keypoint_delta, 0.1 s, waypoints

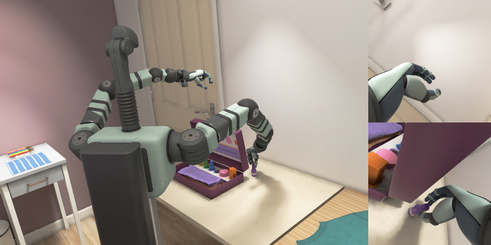R 276 731 1463, 0 100 -1, -27 1 96, 26, tips 13 20 104, 20 60 105, 5 58 105, -8 34 55. L 83 307 1530, 58 77 25, -71 64 -30, 24, tips 13 -21 104, 20 -58 105, 5 -58 106, -9 -34 56. Base. Camera 798, -3 30 95, 99 11 0

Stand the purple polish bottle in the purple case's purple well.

R501507499496501505499500497t500504499i501499500m500498500r500500499 L500500499497502499503496502t500500500i500500500m500500500r500500500 B500500500
